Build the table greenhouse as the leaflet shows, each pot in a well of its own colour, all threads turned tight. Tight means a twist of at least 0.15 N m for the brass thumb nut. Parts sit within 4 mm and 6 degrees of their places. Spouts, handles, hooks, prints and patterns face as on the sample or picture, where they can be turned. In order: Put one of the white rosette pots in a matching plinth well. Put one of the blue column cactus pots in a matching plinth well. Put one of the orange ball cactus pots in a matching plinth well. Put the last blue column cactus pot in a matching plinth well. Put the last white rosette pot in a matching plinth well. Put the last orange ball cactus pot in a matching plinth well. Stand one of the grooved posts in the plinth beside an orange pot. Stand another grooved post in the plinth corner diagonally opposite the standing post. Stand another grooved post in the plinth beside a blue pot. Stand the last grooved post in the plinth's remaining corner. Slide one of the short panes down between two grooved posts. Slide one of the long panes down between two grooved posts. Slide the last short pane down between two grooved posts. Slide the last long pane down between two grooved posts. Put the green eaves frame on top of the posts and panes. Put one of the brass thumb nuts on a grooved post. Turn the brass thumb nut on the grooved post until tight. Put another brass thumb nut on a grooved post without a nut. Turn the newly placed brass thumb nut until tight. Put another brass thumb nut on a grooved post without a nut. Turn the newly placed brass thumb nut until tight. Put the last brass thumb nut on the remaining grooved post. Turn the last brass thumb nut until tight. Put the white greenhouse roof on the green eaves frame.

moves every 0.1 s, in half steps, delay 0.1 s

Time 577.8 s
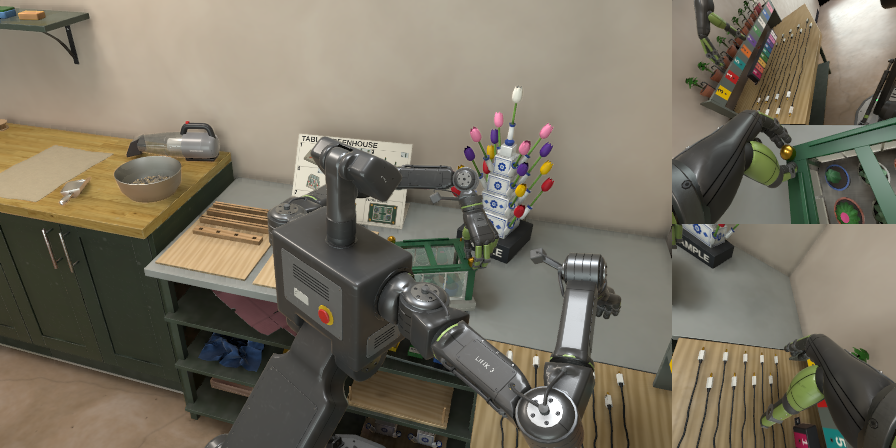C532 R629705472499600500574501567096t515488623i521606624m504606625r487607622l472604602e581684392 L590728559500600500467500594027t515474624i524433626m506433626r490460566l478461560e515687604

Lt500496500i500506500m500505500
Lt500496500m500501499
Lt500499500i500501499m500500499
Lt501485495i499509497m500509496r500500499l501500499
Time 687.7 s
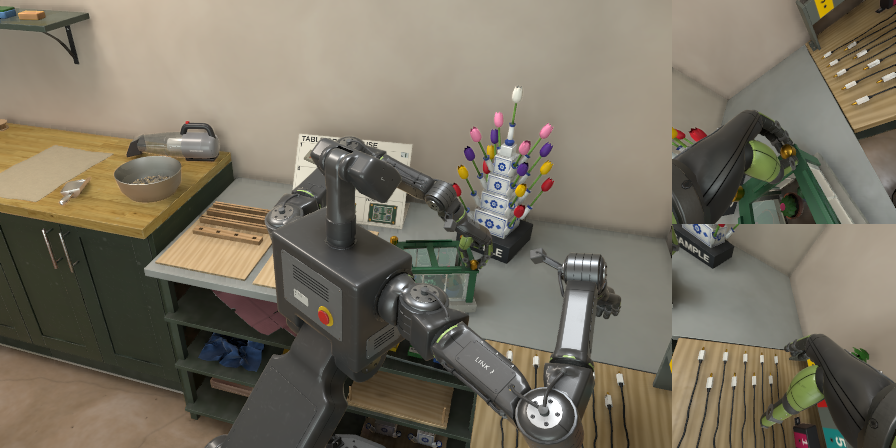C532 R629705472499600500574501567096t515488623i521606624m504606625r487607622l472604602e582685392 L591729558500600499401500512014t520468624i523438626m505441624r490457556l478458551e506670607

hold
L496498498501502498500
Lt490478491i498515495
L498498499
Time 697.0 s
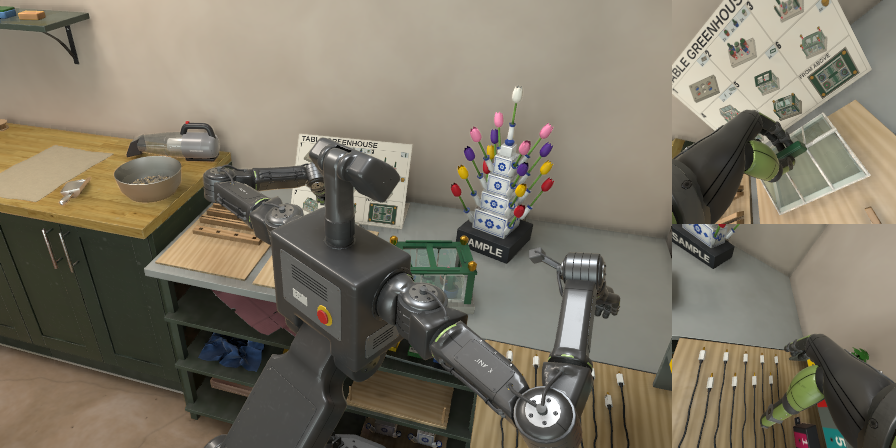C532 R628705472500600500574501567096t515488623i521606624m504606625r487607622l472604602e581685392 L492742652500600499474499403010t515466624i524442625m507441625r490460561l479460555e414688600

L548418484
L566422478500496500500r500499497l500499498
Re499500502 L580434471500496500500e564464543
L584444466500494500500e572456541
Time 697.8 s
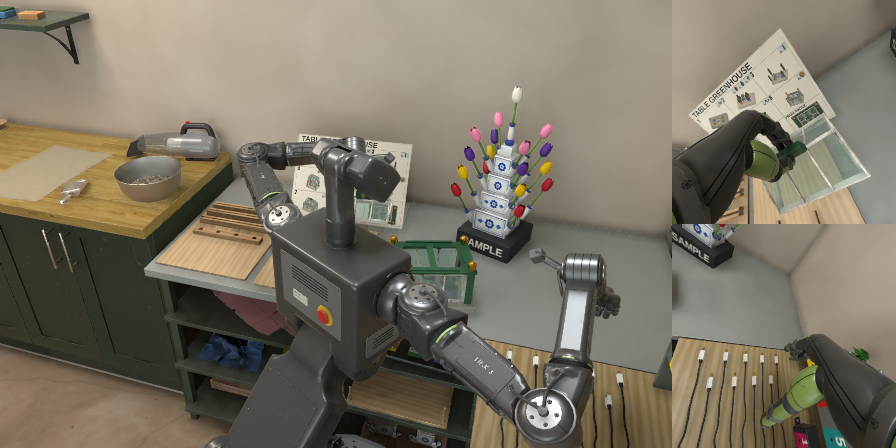C532 R628705472500600500574500567096t515488623i521606624m504606625r487607622l472604602e582685392 L524718639500600500482500402010t515466624i524442625m507441625r490458557l478458551e442674615

L579460438500494500500e594458514
L574462434500494500500e591458506
L569460429500494500500e590458499
L564460425498494499500e588460492
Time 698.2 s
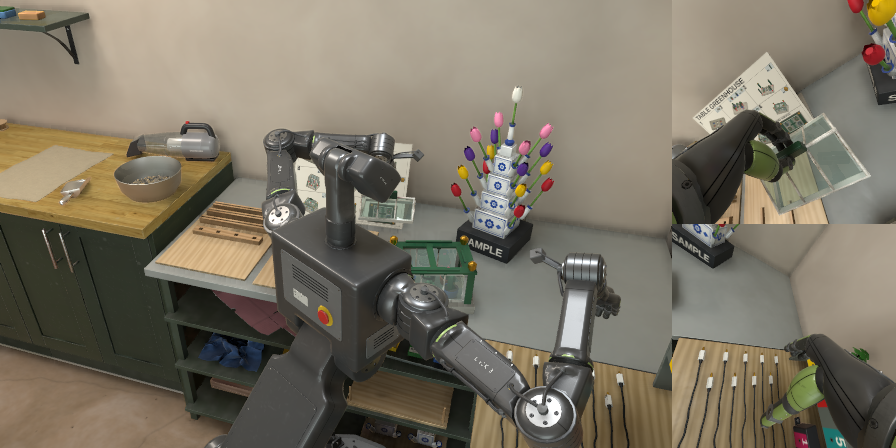C532 R628705472499600500574501567096t515488623i521606624m504606625r487607622l472604602e581685392 L540710625499600500486500401010t515466624i524442625m507441625r490457556l478458551e462665617

L560462421498494499500e586460487
L555462417500494500500e584450475
L548462412500494500500e576428459
L543464410500496500500e566414443
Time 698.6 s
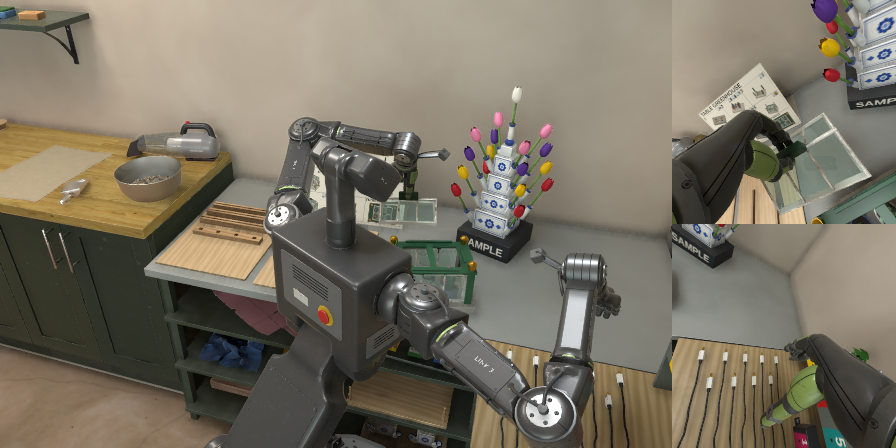C532 R629705472499600500574501567096t515488623i521606624m504606625r487607622l472604602e581685392 L553702607499600500491500400010t515466624i524442625m507441625r490457556l478458551e480653611

L537462407500496500500e560418436
L532468405498494499500e558428431
L529480401498494499500t502488496e560448434
L524496402500494500500e560460436
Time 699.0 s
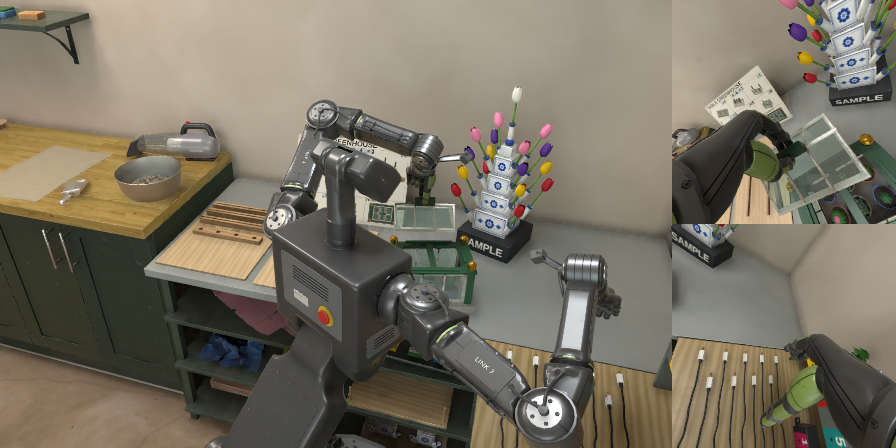C532 R629705471499600500574501567096t515488623i521606624m504606625r487607622l472604602e581685392 L560696589499600500495500400010t515466624i524442625m507441625r490457556l478458551e490641601

L517522418500496500500e553472442
L511544439498496499500e545490460
L503550467e536506483
L500542489
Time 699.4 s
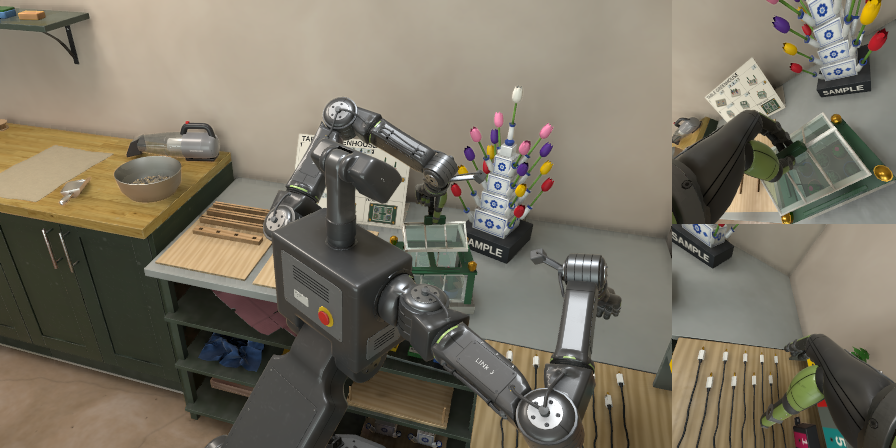C532 R629705471499600500574501567096t515488623i521606624m504606625r487607622l472604602e581685392 L564704572499600500498500400010t516466624i524442625m507441625r490457556l478458551e503635588

L498522499
hold
hold
hold
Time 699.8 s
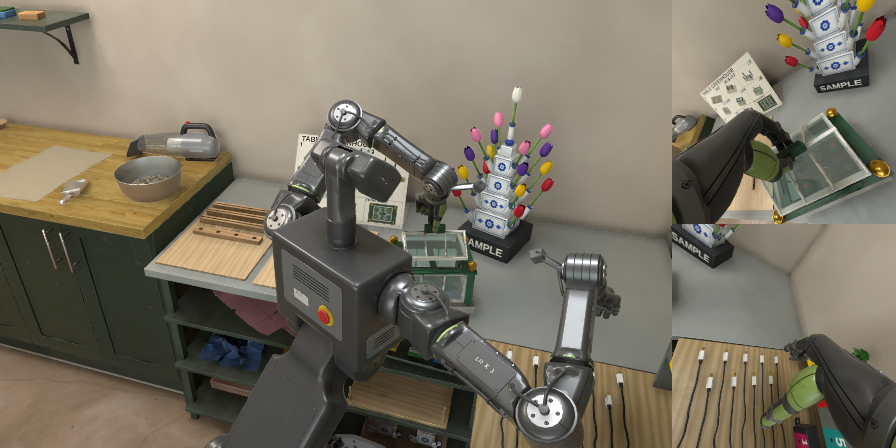C532 R628705472499600500574501567096t515488623i521606624m504606625r487607622l472604602e581685392 L564707572499600500498500400010t516466624i524441625m507441625r490457556l478458551e504636589

hold
hold
L495496502
hold
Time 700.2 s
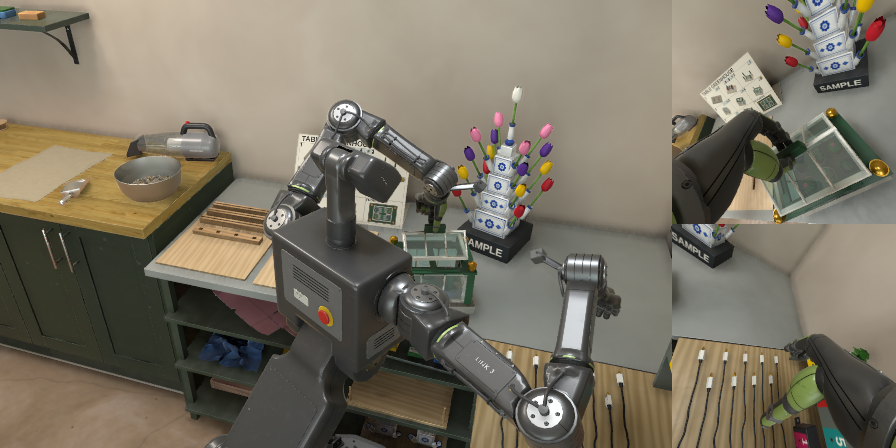C532 R629705472499600500574501567096t515488623i521606624m504606625r487607622l472604602e581685392 L564707572499600500498500400010t516466624i524441625m507441625r490457556l478458551e504636589

hold
hold
L497508501504500502500
L497520501505500504500
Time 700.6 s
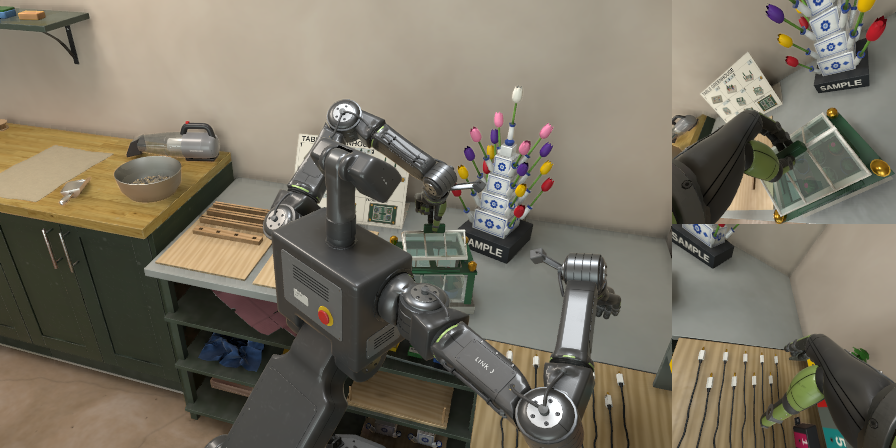C532 R628705472499600500574501567096t515488623i521606624m504606625r487607622l472604602e581685392 L564708572499600501498501400010t516466624i524441625m507441625r490457556l478458551e505636589

L499526502
L499524502
L497524501
L496520500
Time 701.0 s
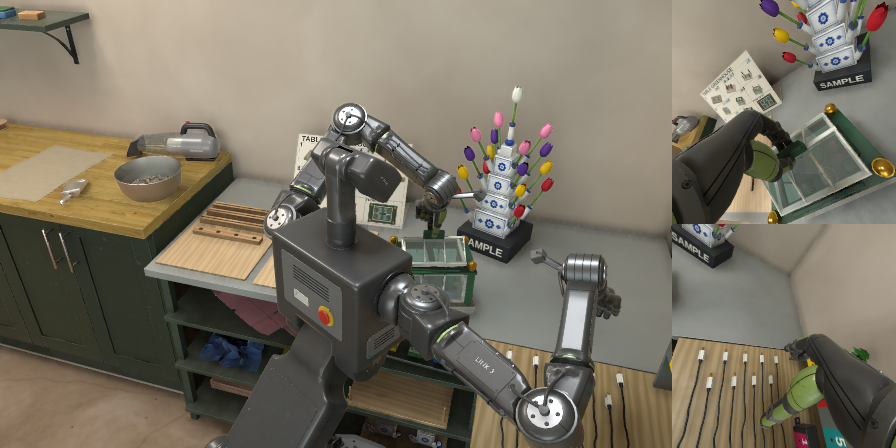C532 R629705472499600500574501567096t515488623i521606624m504606625r487607622l472604602e581685392 L564714572497600502498502400010t516466624i524441625m507441625r490457556l478458551e508639589

L496510500
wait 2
Lt501494498i499503499m499503498
Lt500501500i500501500m500501500
Lt500502500i500498500m500498500
Lt500504500i500496500m501496500
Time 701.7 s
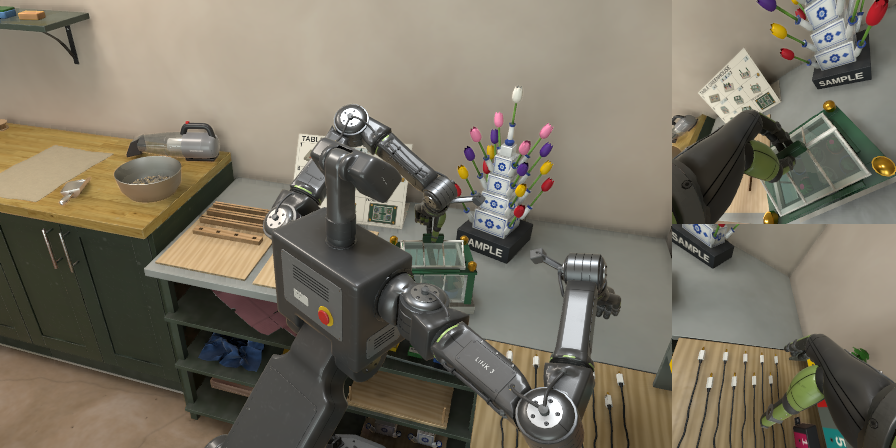C532 R628705472499600500574501567096t515488623i521606624m504606625r487607622l472604602e581685392 L564715572497600502498502400012t516467624i524441625m507441625r490457556l478458551e508640589

Lt500507500i500491500m500490500r500501502l500501501
Lm500492500r500501504l501502505
Lm499495500l500501503
Lr500501506l501502503
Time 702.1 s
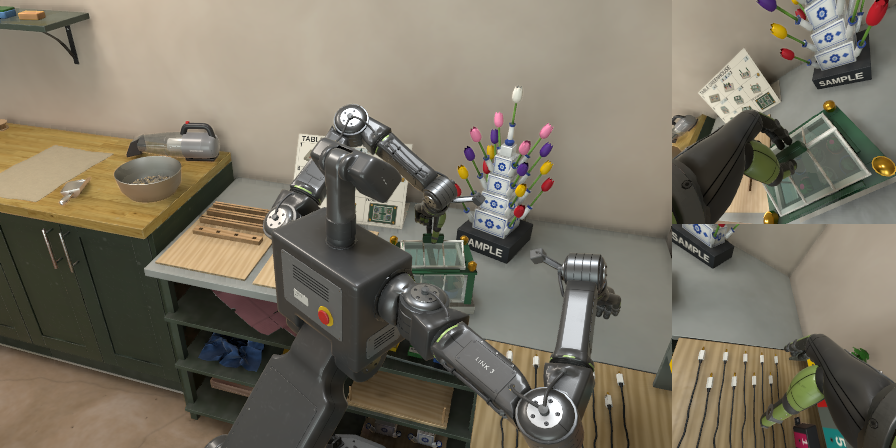C532 R628705471499600500574501567096t515488623i521606624m504606625r487607622l472604602e581685392 L564715572497600502498502400027t516474624i524433625m507432625r490459559l478460554e508640589

L497490501l501502503
L497474501r500501505
L491456505r500500502l500500502
L483440510r500500502
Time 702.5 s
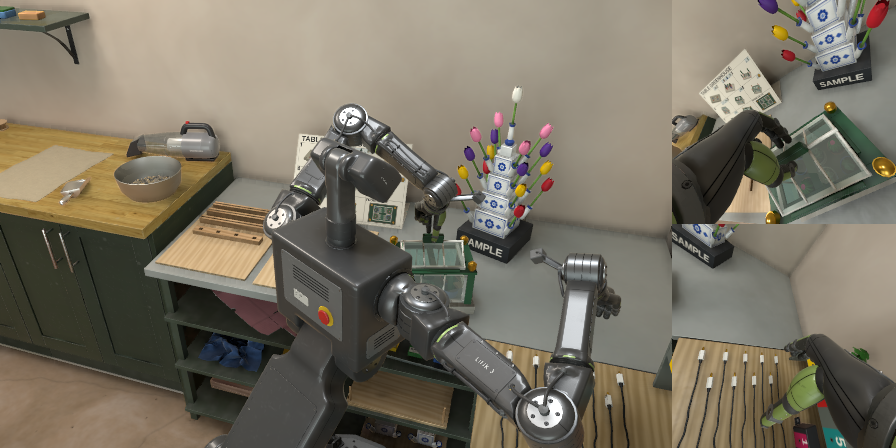C532 R629705472499600500574501567096t515488623i521606624m504606625r487607622l472604602e581685392 L564712572497600502498502400028t515475624i524432625m506431625r490460565l479462557e506638589

L465434522l500500501
L445442537l500500501e429476518
L432458547l500500501e420482525
L432476547
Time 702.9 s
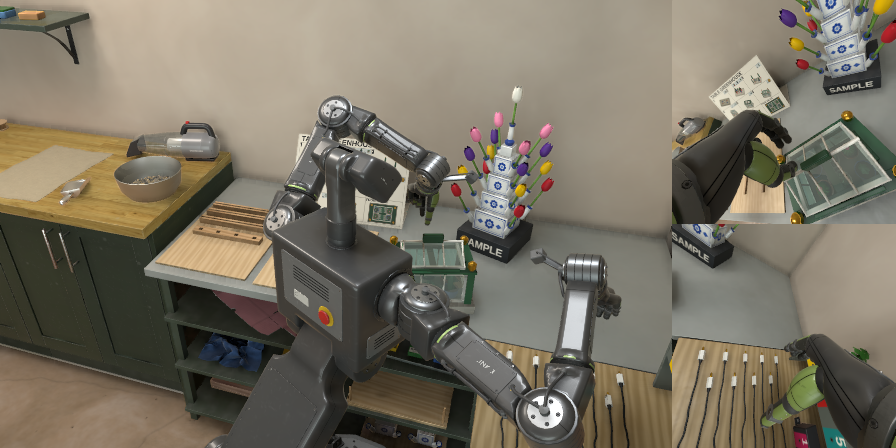C532 R628705471499600500574501567096t515488623i521606624m504606625r487607622l472604602e581685392 L556699578498600502498502400028t515475624i524432625m506431625r490460566l478462559e491633593

L442486540
L456490531
L472492519
L488496508
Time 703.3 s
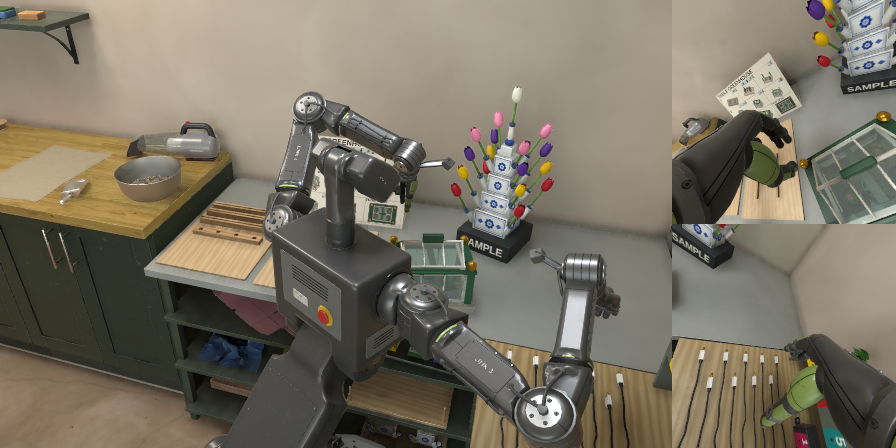C532 R628705472499600500574501567096t515488623i521606624m504606625r487607622l472604602e581685392 L544696586498600501498501400028t515475624i524432625m506431625r490460566l478461559e480634598

hold
hold
hold
hold
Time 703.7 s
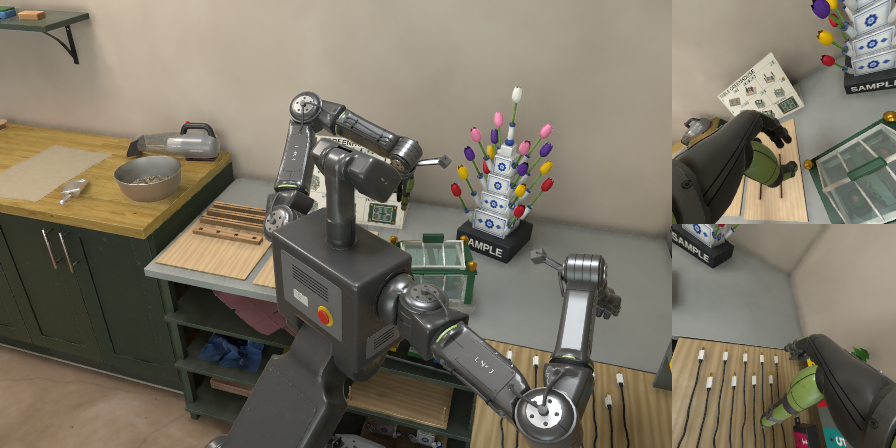C532 R628705471499600500574501567096t515488623i521606624m504606625r487607622l472604602e581685392 L544696586497600502498502400028t515475624i524432625m506431625r490460566l478461559e479634598

hold
L497500501
hold
hold
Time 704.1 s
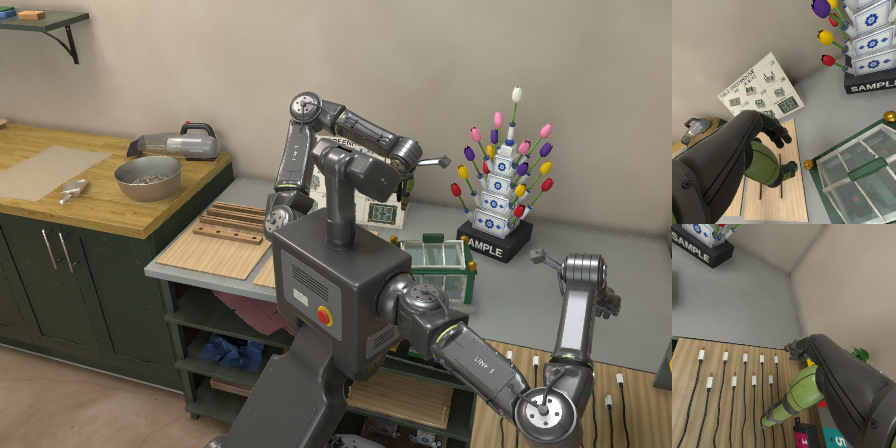C532 R628705471499600500574501567096t515488623i521606624m504606625r487607622l472604602e581685392 L544696586497600502498501400028t515475624i524432625m506431625r490460566l478461559e479634598

L499500502
hold
hold
hold
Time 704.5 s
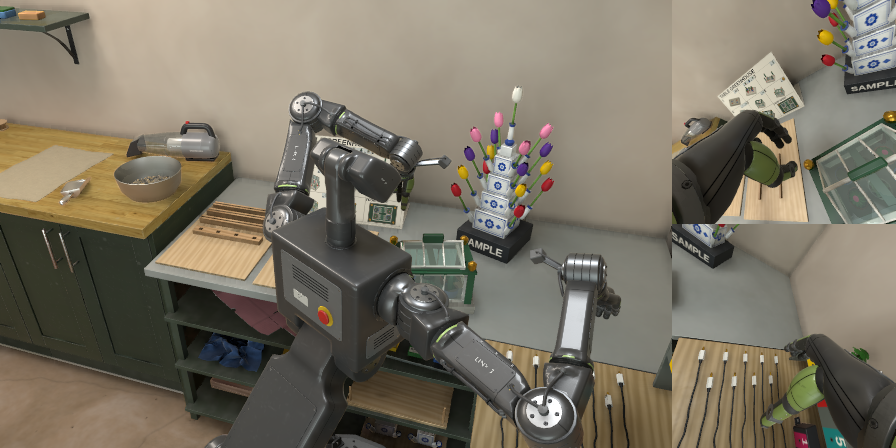C532 R628705471499600500574501567096t515488623i521606624m504606625r487607622l472604602e581685392 L544696586497600502498501400028t515475624i524432625m506431625r490460566l478461559e479634599

done
